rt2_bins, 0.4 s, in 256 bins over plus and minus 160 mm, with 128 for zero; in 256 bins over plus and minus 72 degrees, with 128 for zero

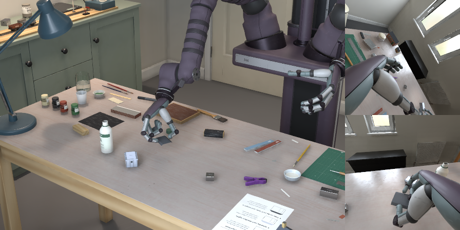R 794 -103 59, 25 53 -81, 90 -43 -1, 21, tips 15 16 122, 15 66 123, 7 36 71, -9 34 63, -22 33 56. L 578 255 263, 67 -72 -19, -61 -68 41, 114, tips 15 24 137, 21 -109 141, 4 -109 141, -13 -110 136, -28 -111 118. Camera 2006 874 889, -72 -55 -43, -61 79 -2

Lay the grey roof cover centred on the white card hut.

0 176 92 128 128 128 109 243 129 130 128 128 127 128 128 128 126 128 129 126 128 129 127 128 128 128 128 128 128 0 128 128 128 128 128 128 128 128 128 128 128 128 128 128 128
